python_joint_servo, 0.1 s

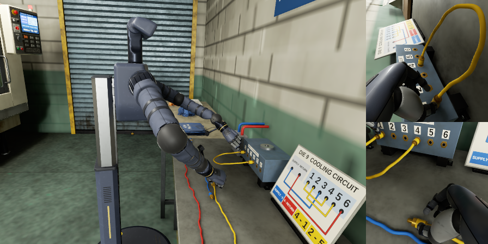R joints 23 69 -75 110 -16 -24 127, 417 -250 876, 11 52 -85, 98 -21 0, 8, tips 16 30 124, 16 63 125, 7 44 74, -10 40 66, -21 39 59. L joints 62 18 -88 70 75 -21 -67, 641 -52 960, 67 -13 -73, 19 98 0, 12, tips 15 -28 124, 16 -66 125, 6 -43 71, -10 -41 63, -22 -40 57. Torso joints 847. Base. Camera -15 -1165 1459, 26 93 -27, 97 -26 3
right.servo_j([0.403, 1.202, -1.317, 1.917, -0.280, -0.412, 2.223])
right.gripper.move(0.008)
right.move_thumb(0.016, 0.030, 0.124)
right.move_index(0.016, 0.063, 0.125)
right.move_middle(0.007, 0.044, 0.074)
right.move_ring(-0.010, 0.040, 0.066)
right.move_little(-0.021, 0.039, 0.059)
left.servo_j([1.087, 0.310, -1.537, 1.222, 1.315, -0.364, -1.176])
left.gripper.move(0.012)
left.move_thumb(0.015, -0.028, 0.124)
left.move_index(0.016, -0.066, 0.125)
left.move_middle(0.006, -0.043, 0.071)
left.move_ring(-0.010, -0.041, 0.063)
left.move_little(-0.022, -0.040, 0.057)
torso.move(0.847)
base.move(0.000, 0.000, 0.000)

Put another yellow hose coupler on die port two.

right.servo_j([0.382, 1.181, -1.305, 1.891, -0.305, -0.406, 2.236])
right.gripper.move(0.013)
right.move_thumb(0.015, 0.027, 0.125)
right.move_index(0.015, 0.066, 0.125)
right.move_little(-0.022, 0.039, 0.060)
left.servo_j([1.111, 0.388, -1.508, 1.397, 1.130, -0.439, -0.956])
left.gripper.move(0.015)
left.move_thumb(0.015, -0.024, 0.124)
left.move_index(0.015, -0.069, 0.125)
left.move_middle(0.006, -0.043, 0.073)
left.move_ring(-0.010, -0.041, 0.065)
left.move_little(-0.021, -0.040, 0.058)
